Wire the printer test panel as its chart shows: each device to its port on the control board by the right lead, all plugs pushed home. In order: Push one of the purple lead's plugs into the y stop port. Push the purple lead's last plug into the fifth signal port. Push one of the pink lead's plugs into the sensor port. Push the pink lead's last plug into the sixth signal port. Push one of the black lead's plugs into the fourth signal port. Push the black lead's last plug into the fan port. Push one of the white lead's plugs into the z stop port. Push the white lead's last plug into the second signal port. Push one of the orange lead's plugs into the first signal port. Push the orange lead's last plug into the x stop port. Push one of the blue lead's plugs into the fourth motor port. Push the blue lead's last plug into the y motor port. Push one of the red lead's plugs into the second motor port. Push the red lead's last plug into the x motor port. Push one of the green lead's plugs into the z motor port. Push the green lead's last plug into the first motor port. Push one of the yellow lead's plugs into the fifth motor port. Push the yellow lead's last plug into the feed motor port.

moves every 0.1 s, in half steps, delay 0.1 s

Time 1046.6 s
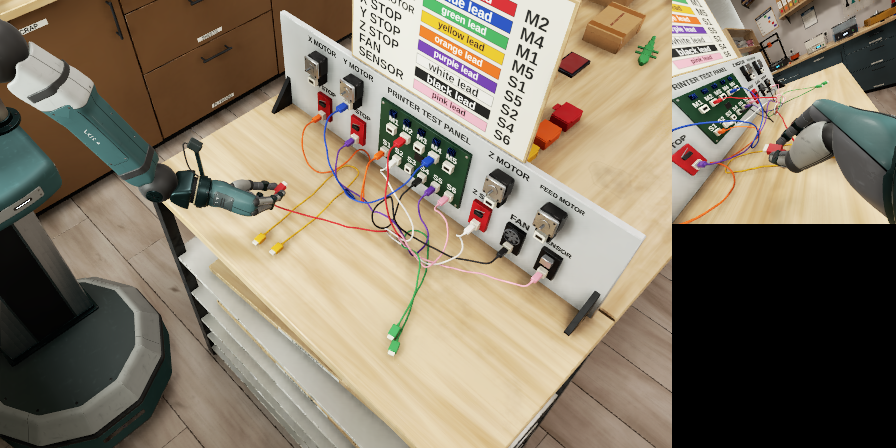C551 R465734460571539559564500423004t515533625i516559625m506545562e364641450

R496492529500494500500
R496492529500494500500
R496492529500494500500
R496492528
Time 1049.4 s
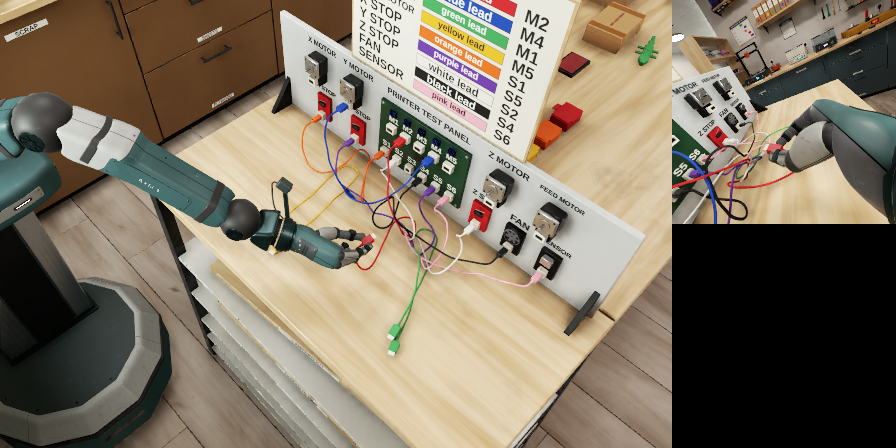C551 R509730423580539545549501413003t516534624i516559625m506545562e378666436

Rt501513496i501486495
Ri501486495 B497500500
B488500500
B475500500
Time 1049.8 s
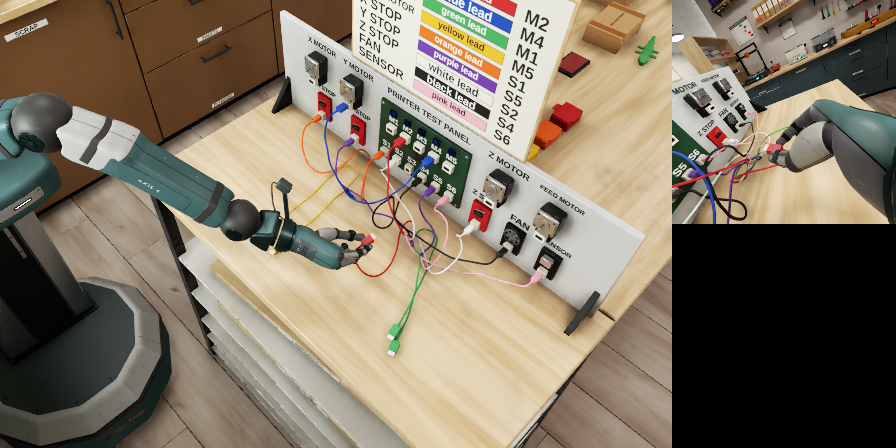C551 R509731423580539545549501413004t516533625i516559625m506545562e378666436

R497496503500500498500 B462500500
B452500500
B444500500
B438500500
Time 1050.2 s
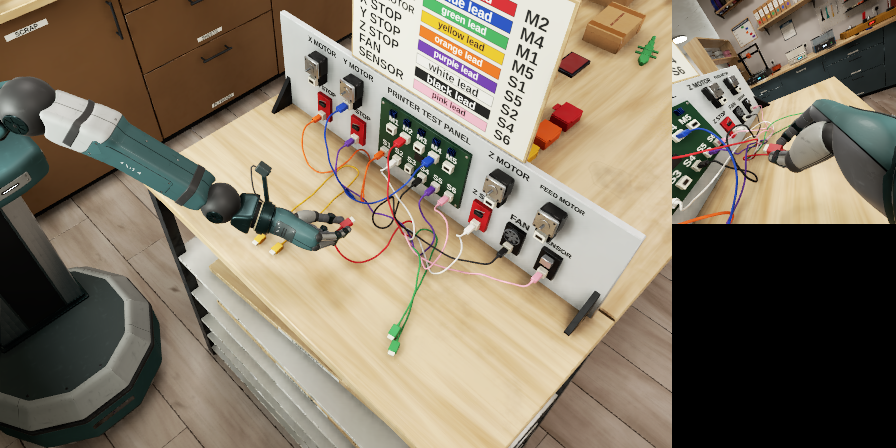C551 R497730435580539545549500413004t516533625i516559625m506545562e368666447

B434500500
B434500500
B438500500
B445500500
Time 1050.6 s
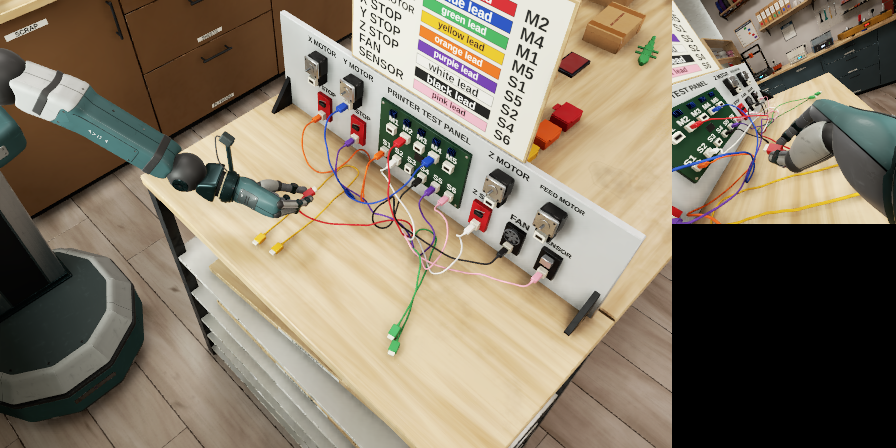C551 R480730453580539545549500413004t516533625i516559625m506545562e349666466

B452500500
B463500500
B476500500
B489500500
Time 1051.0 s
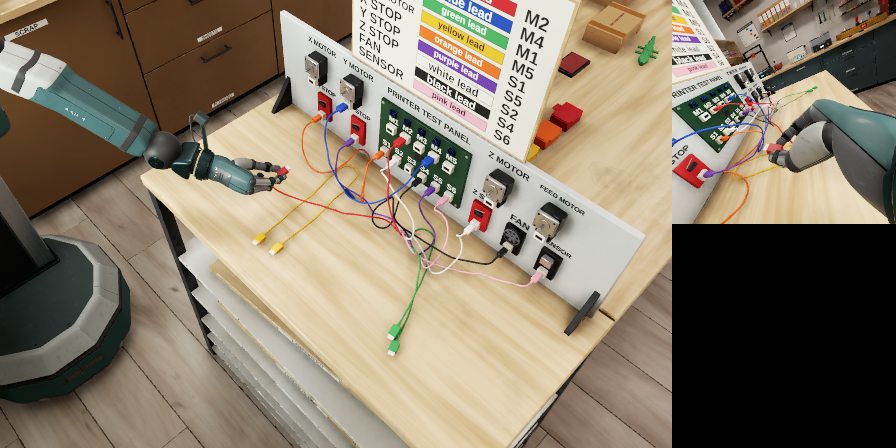C551 R466730467580539545549500413004t516533625i516559625m506545562e335666481

hold
hold
hold
hold
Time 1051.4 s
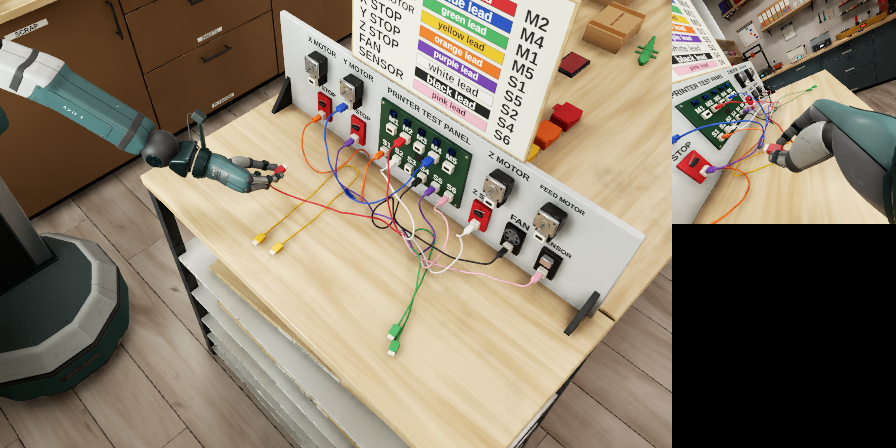C551 R464730469580539545549500413004t516533625i516559625m506545562e333666483

R500494508
R499490516500498500500
R498486521500498500500
R498486521500498500500
R500486520500496500500
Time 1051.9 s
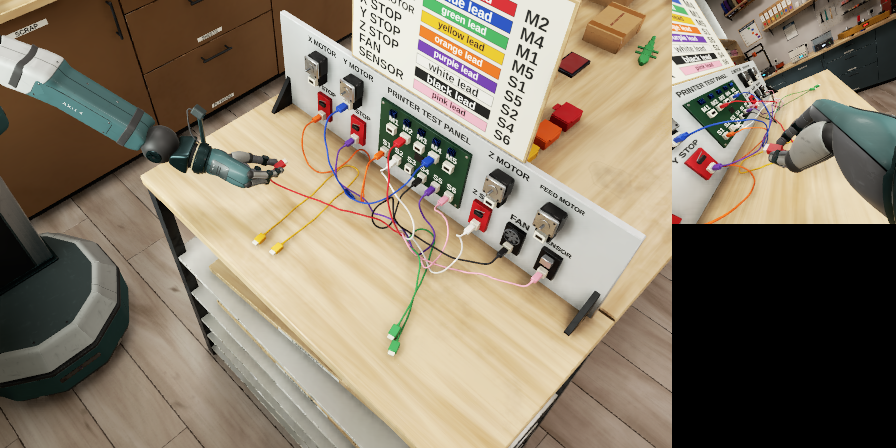C551 R464729472580539546550500414004t516533625i516559625m506545562e333665484

R501486522t500513496
R499484525500496500500
R499484523
R499486523500496500500
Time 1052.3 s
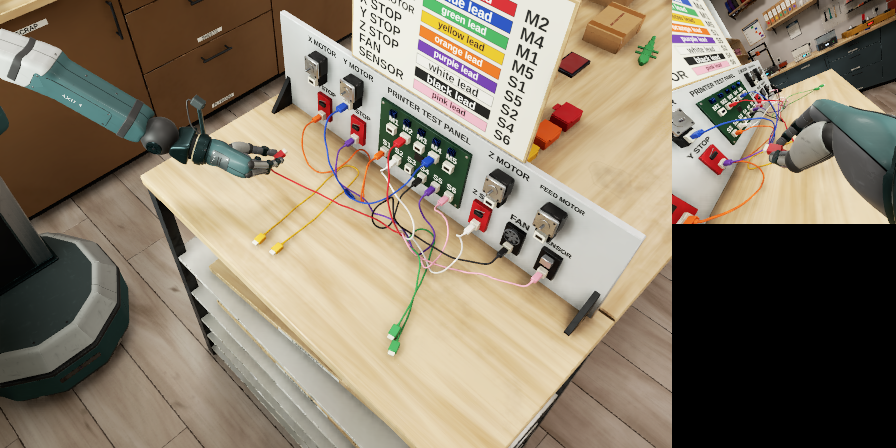C551 R464726477579539548552500415004t515533625i516559625m506545562e332663486

R499488523
R499486523500496500500
R499484523
R499484523500496500500
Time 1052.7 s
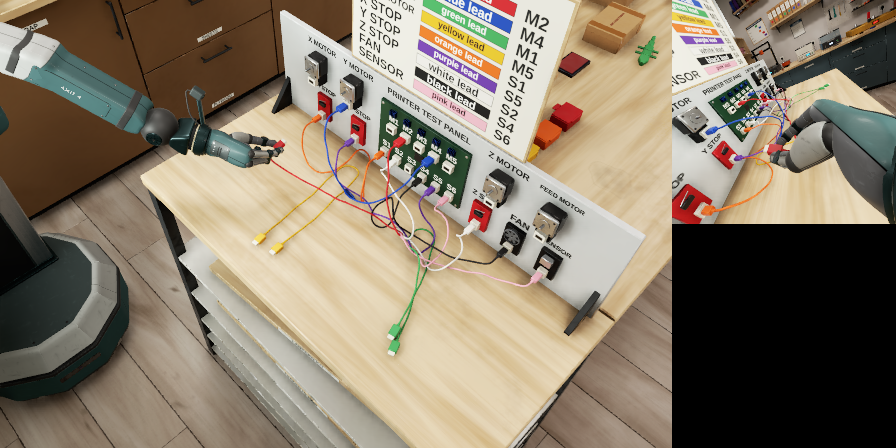C551 R464723481578539550554500416004t514534624i516559626m506545562e331661487

R500486520
R500486520500496500500
R499486523
R499486523500496500500
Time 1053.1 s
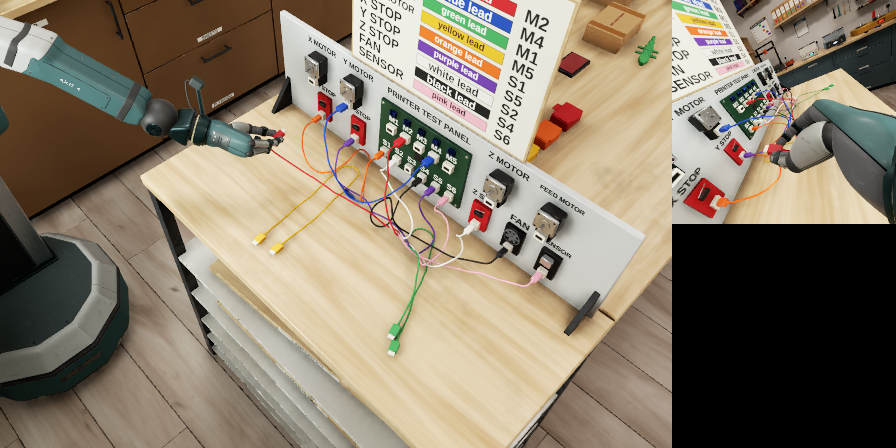C551 R464720485577539551556500417004t514534624i516559626m506545562e331659489

R500488518t503513496
R501492512
hold
hold
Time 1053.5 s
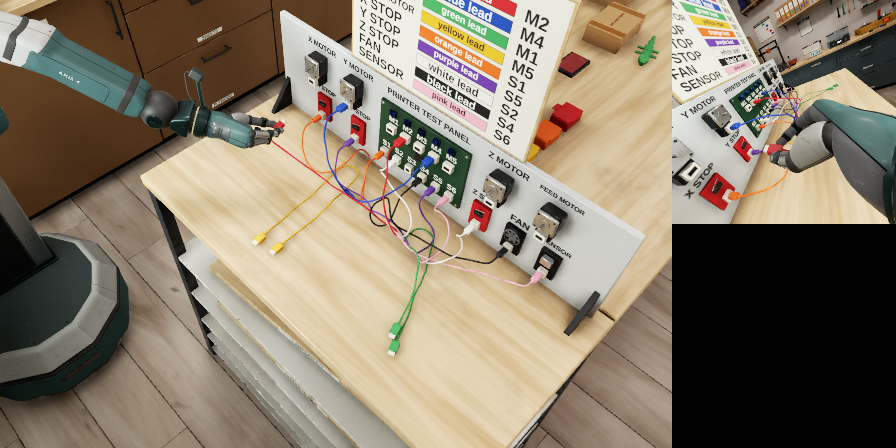C551 R464718490576539553557500418004t514534624i516559626m506545562e330657491

hold
hold
hold
R498500500
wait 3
R500496508500498500500
R502492518
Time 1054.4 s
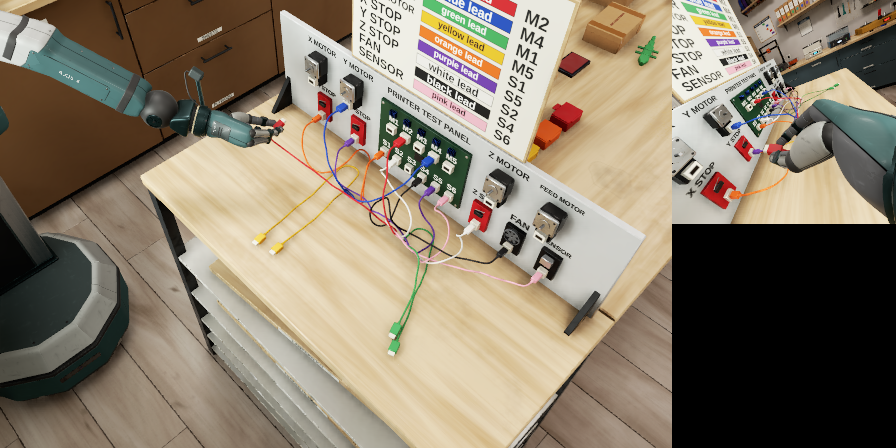C551 R464718490575539553557500418004t514534624i516559626m506545562e330657491

R505490523500496500500
R506490525
R506492525500496502500
R506490525t504513496
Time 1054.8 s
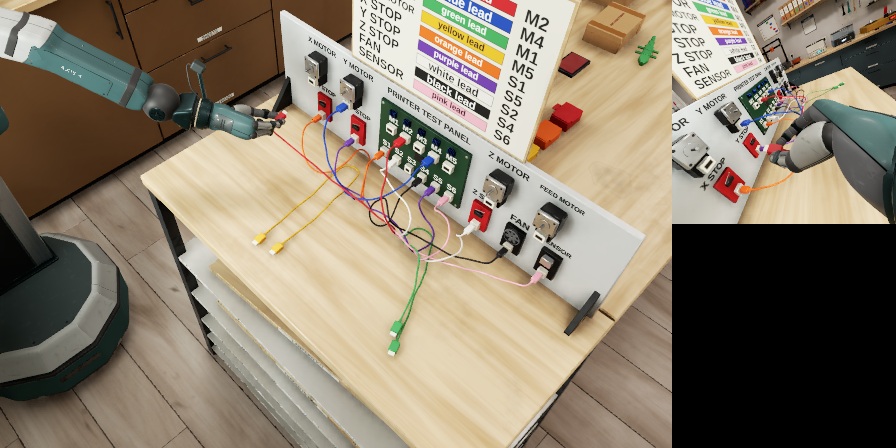C551 R465716495574539555559500420004t514534624i516559626m506545562e330657492

R505490523500496500500
R503490524
R503490524500496500500
R504490526
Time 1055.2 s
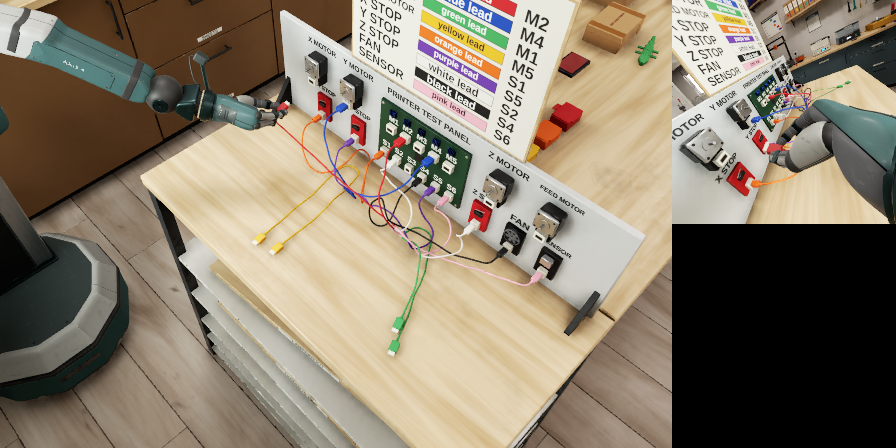C551 R466714500573539557561500421004t516534625i516559626m506545562e330657494

R505490523500496500500
R505490521
hold
R499498504
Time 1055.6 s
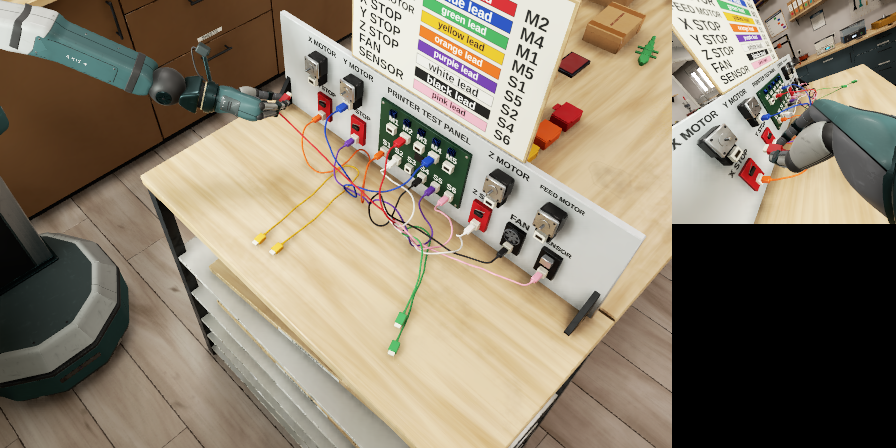C551 R467712505571539558563500423004t516534624i516559626m506545562e330657496

hold
hold
hold
R510500508501498504500
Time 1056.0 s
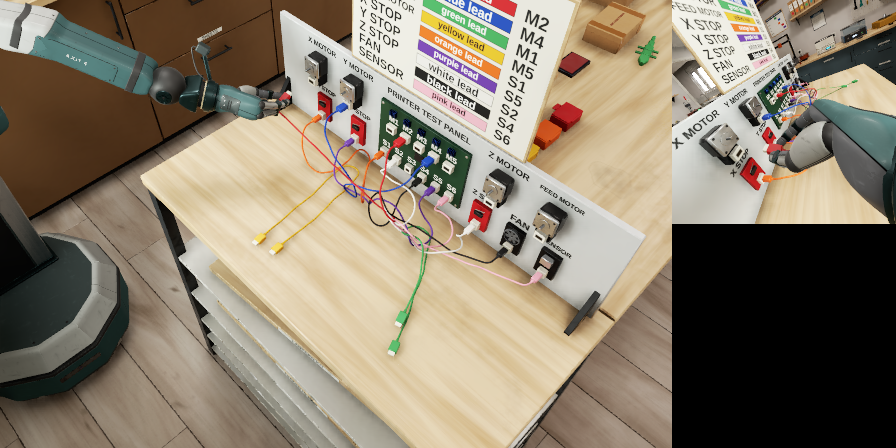C551 R467712505571539558563500423004t516534624i516559626m506545562e330657496

R521500520500498508500
R529500529500496510500t503514495i503484494
R531500530501496512500t502517494i503481492
R526500525t503520493i504479491
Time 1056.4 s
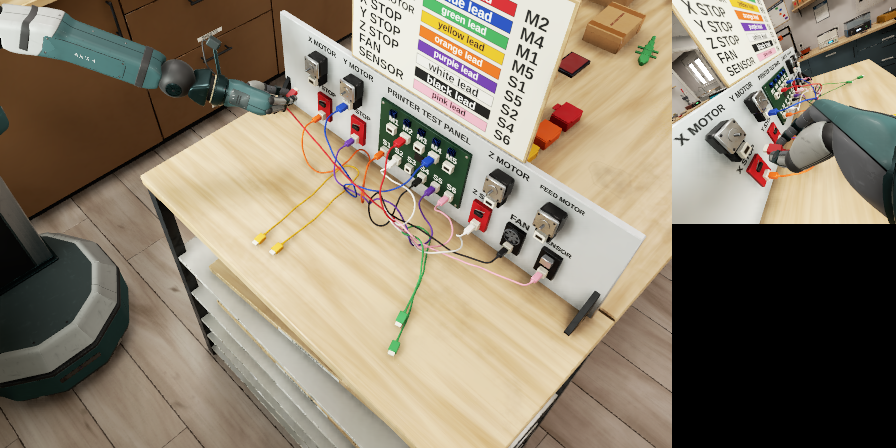C551 R471713510568543560565504424004t516534624i516559626m506545562e332661497

R520500518501498504500t503522492i504476490
R518500515500498502500t504521493i504478491
R515498513t503512496i498485494
R508498508t505512496
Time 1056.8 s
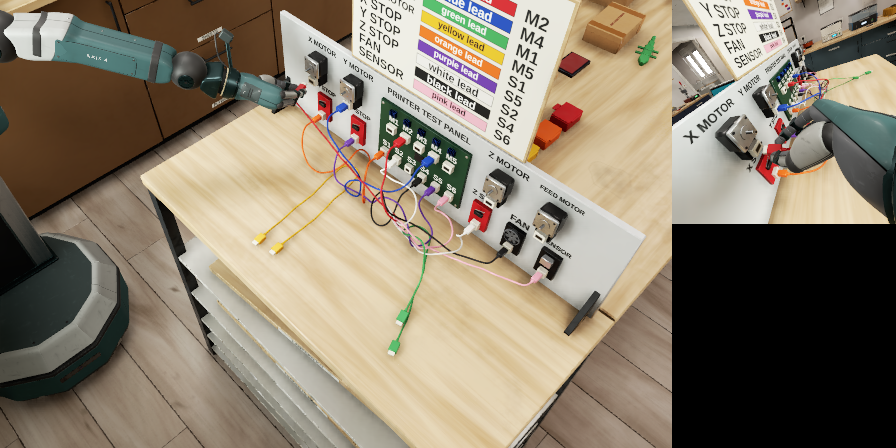C551 R476713514565545561566506425003t514534624i517559626m506545562e335668499

Ri502486495
hold
hold
R500500500
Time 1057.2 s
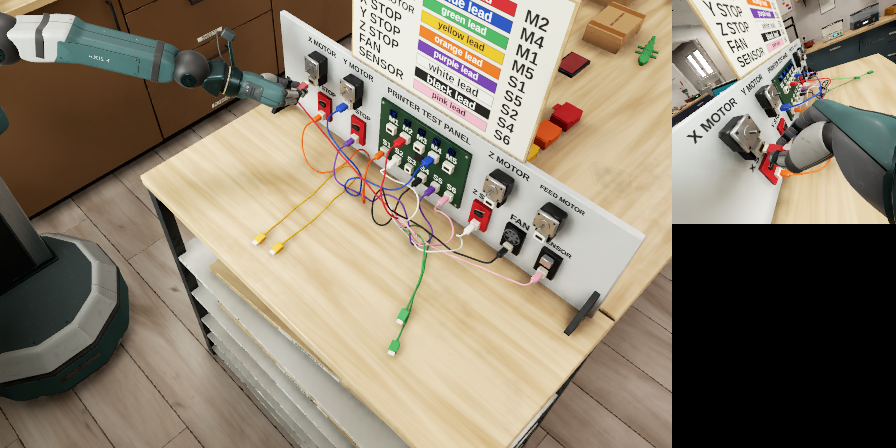C551 R476713515565545561566506425004t516533624i516558625m506545562e336670500

hold
hold
R504500499498500498500t502511497i502488496
R508502500i502489496
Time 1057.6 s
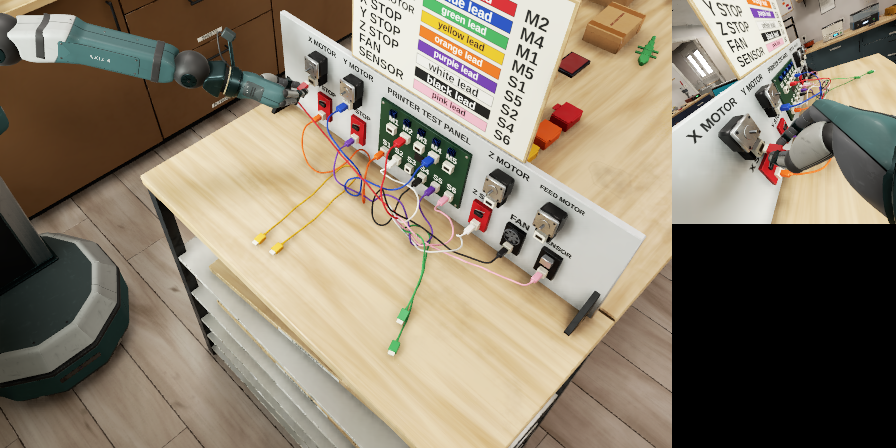C551 R476713515565545561566506425004t516533624i516559625m506545562e336670500

R507502503498500498500t502510497
R505502503i502490497
Rt501509498
R502500502500500500500
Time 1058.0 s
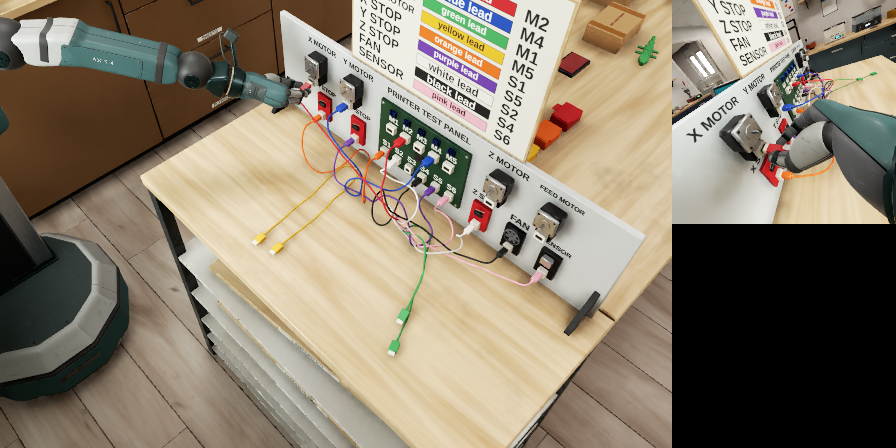C551 R478713515565545561567505426004t516533624i516559626m506545562e337673500

hold
hold
R500498502i501489496
Rt503511497i502487495
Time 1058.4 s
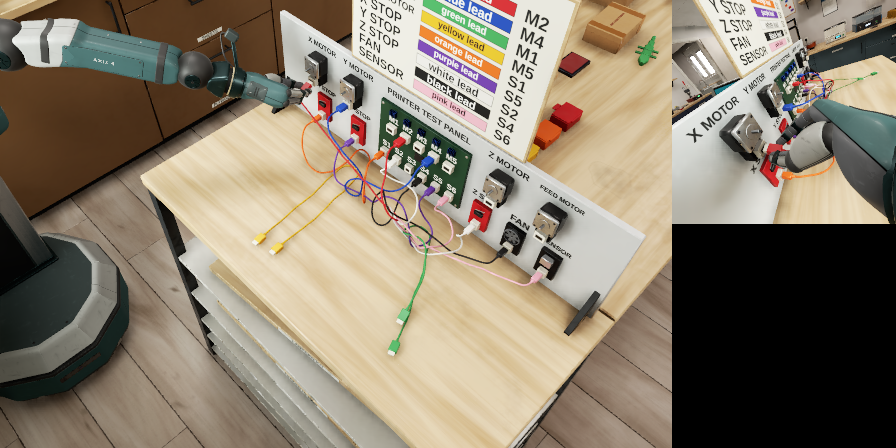C551 R478713515565545561567505426004t515533625i516559626m506545562e337674500

Rt503513496i502485494
Rt503515495i502484494
Rt503517494i502483493
R500500500t504519494i504481493
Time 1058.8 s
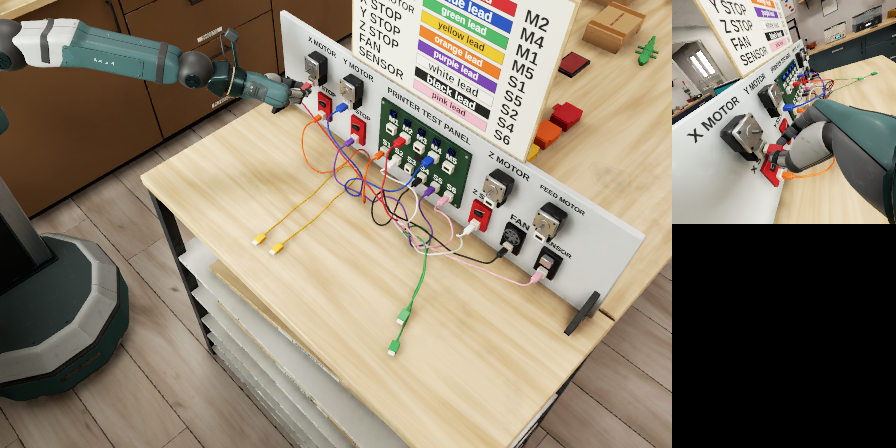C551 R478713515565545561567505426004t515533624i516559625m506545562e337674500

Rt503518494i503482493
R500498500t504517494
R502496502502500502500t503516495
Rt503511497i502487496
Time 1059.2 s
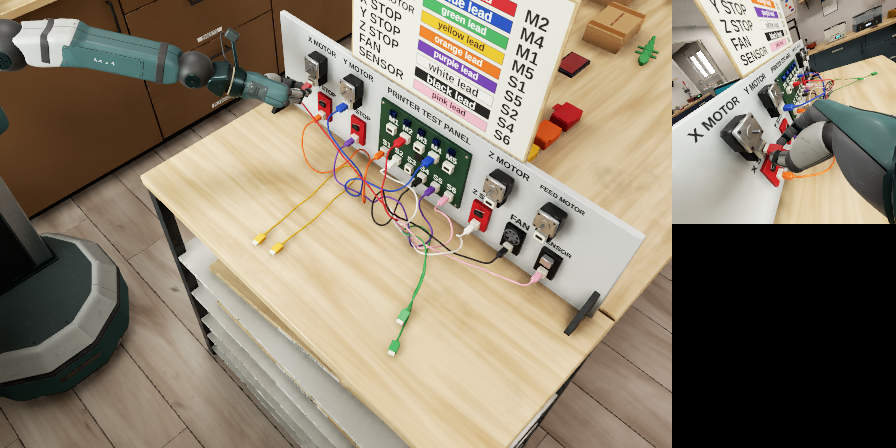C551 R478713516565545561567505426003t515534624i516559625m506545562e337674500

R500496500502500502500t504512496i503486495
R500496502t505514496i503484494
R502496502502500502500t504515495i503482493
R503496503502500502500
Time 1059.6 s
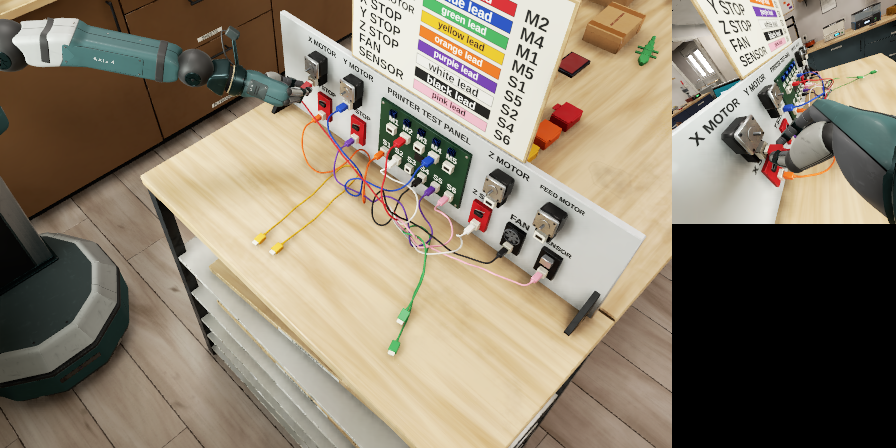C551 R478712516565545561566507425004t515534624i516559626m506545562e337674500

R503496503503500503500t504515495i502483493
R503498505503502503500i503483494
R504500507505502503500
R504498509
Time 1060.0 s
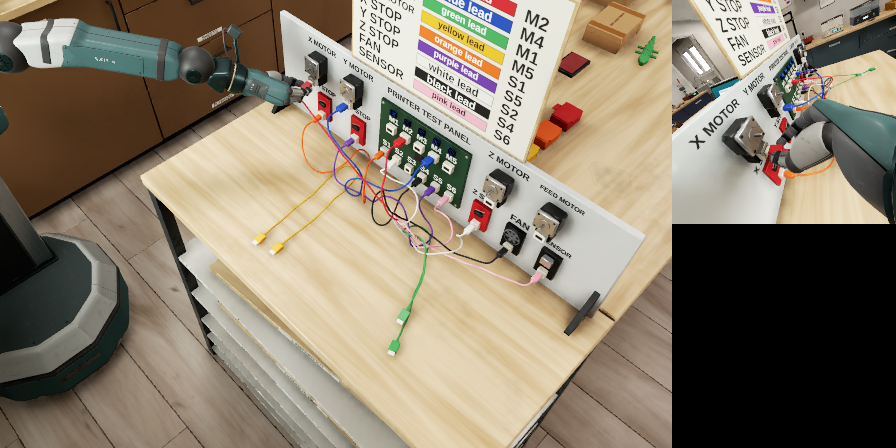C551 R478712516564546562566509425003t514534624i516559625m506545562e337675500

R504498509502500502500
R504498509502500502500
Rt507514496
hold
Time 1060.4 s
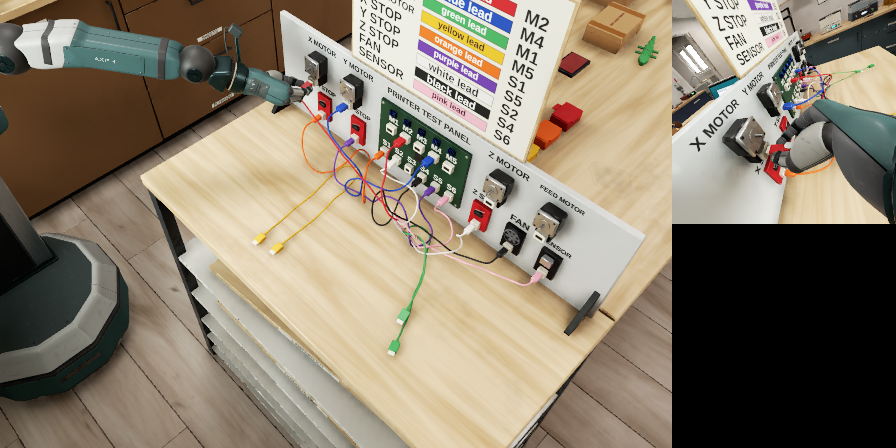C551 R479712516564545562565512425003t513535624i516560626m506545562e338676500

hold
R503500512507502505500t508522492i504475488m500500501
R501500514512504508500t509528488i506469484
R501500516508502507500i506468484
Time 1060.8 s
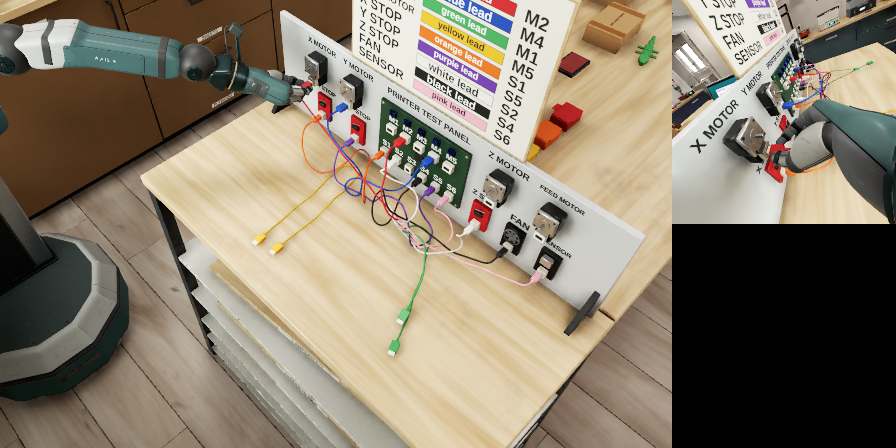C551 R479712517564545563564516424002t513535624i517559626m506545562e338676500

R505502513
R507500513495496497500t510528488i506469485
R507498513492494492500
R505496515492494492500
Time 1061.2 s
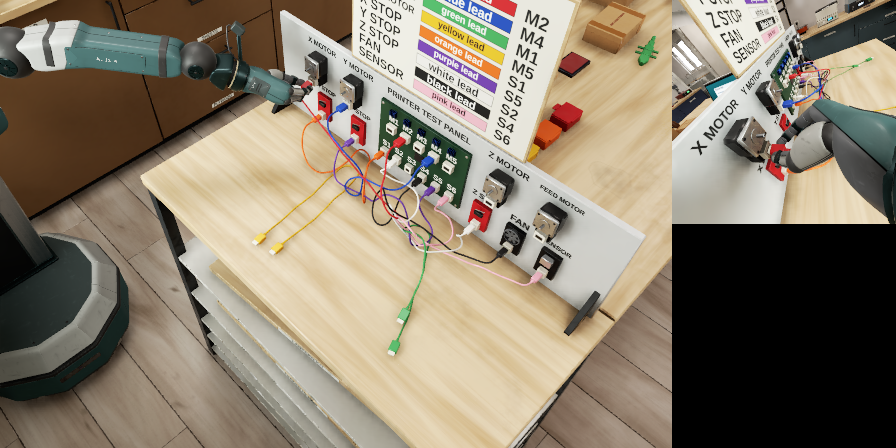C551 R479712517563545563563517424002t512535624i516559625m506545563e338678501

R506496517494496493500
R504500518500498500500
R500502518507502505500
R501506516512504510500
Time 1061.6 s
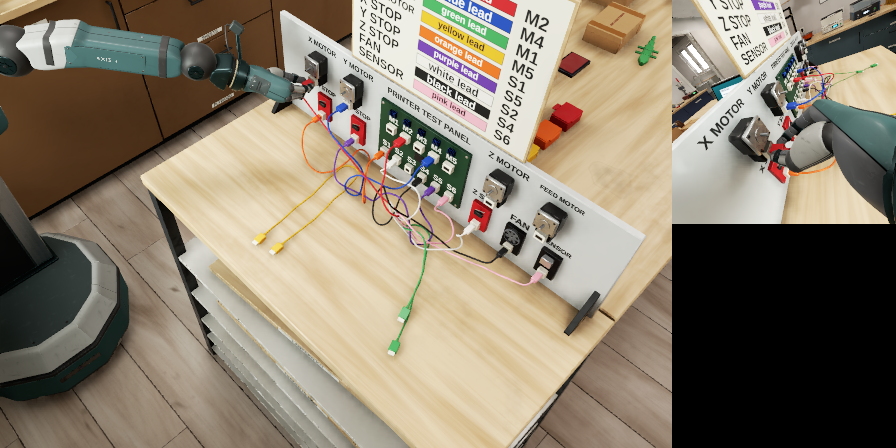C551 R479711518563545563565513425002t514536624i516560626m506545563e338678501

R503506516512504510500
R505504513508502507500
hold
R503502514498498498500
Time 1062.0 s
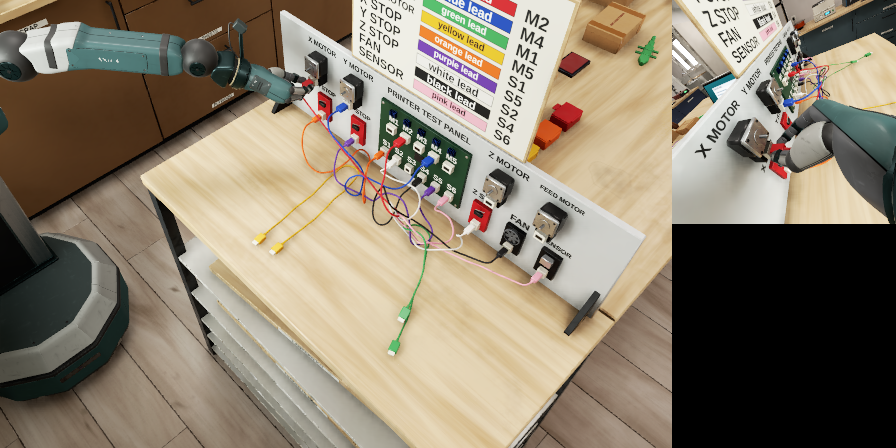C551 R479711518563544564562521424002t514536624i516560626m506545563e339681501

R503502514495496495500
hold
R501504514498498498500
Rt510527488
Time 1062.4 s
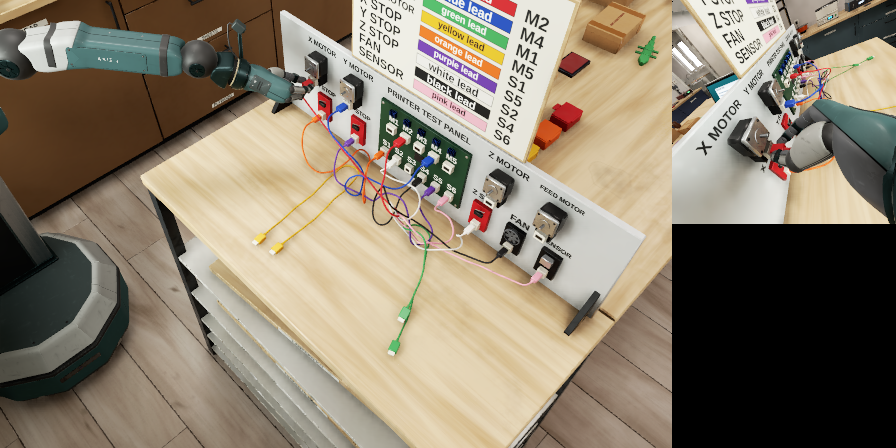C551 R479711518563545563563518425002t514536624i515560626m506545563e339680501

hold
Rt507520492i504476489
R502504510497498497500t502507498i501491497
R501502504492496493500t500499500i499501500
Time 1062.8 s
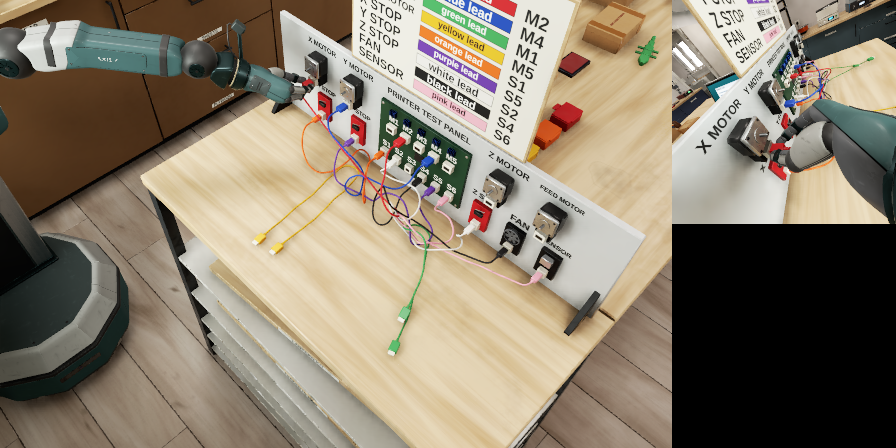C551 R479712518563545563564517425002t515536624i519560626m506545563e338679501

R498502500492496493500t499496500i497503500
R497504495493498495500t500495500i499504500
R497504495495498497500t500494500i499503499m500498503
R498500492m500499504
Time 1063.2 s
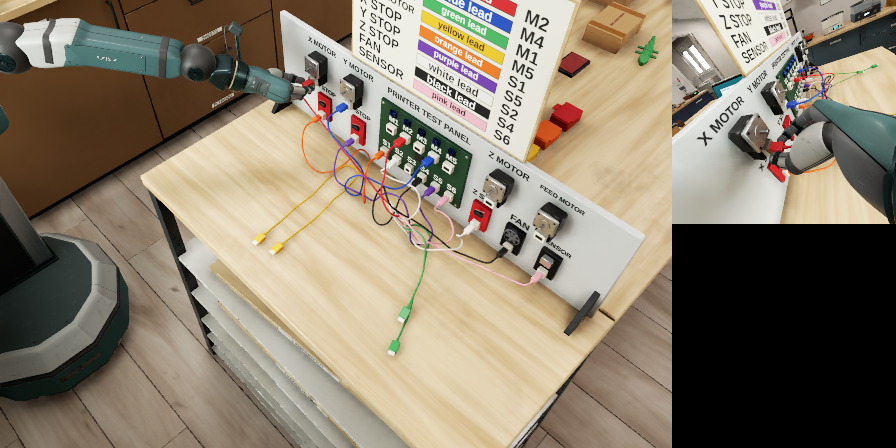C551 R479712518563546562566510425008t514532624i516565626m506545563e338676501

Ri500500499m500499508
Ri500499500
Rm500500504
Rm500500502
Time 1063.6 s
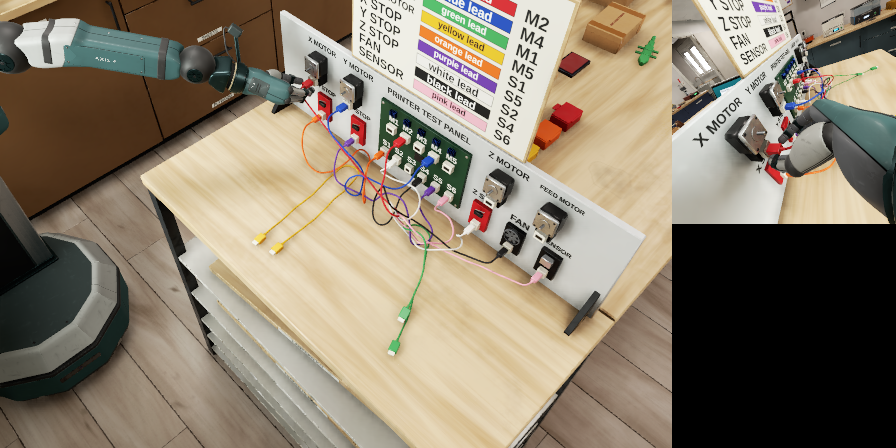C551 R479712517564546562566510425011t514529624i515566625m506543571e338676500

R498500500t501500501m500500502
R498500502
R498496502m500500502
R492488493
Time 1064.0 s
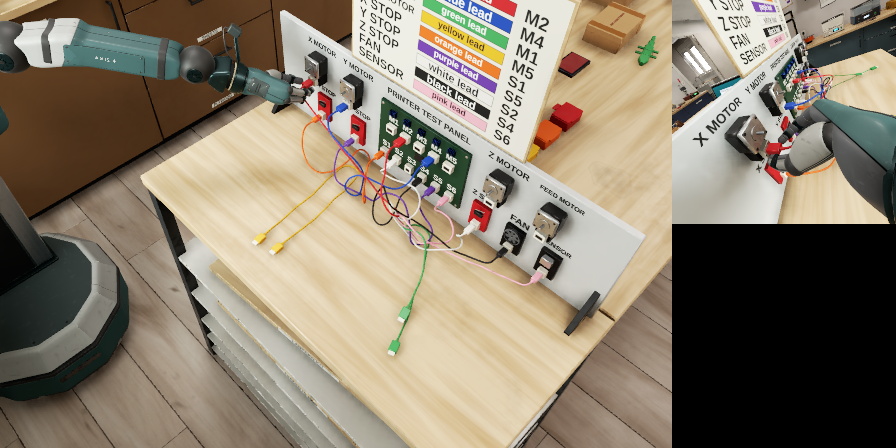C551 R479712517564546562566510425011t515528624i515565625m507543572e337675500

R482480483500502500500t500497500i500503500
R473472477m500501501
R464466477500502500500
R447460475492500502500
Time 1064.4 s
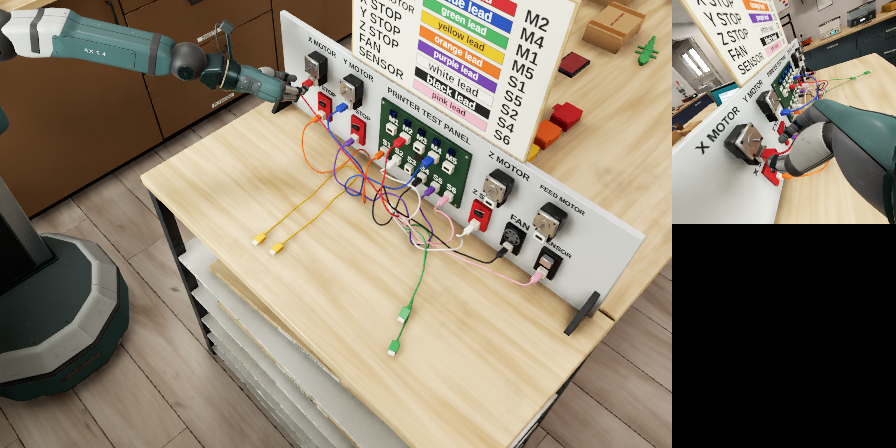C551 R475708513565545561565509424014t515526625i515567625m507543574e335667499

R432456472482496504500
R428462479465486508500
R431476493447476511500
R437496501441468513500
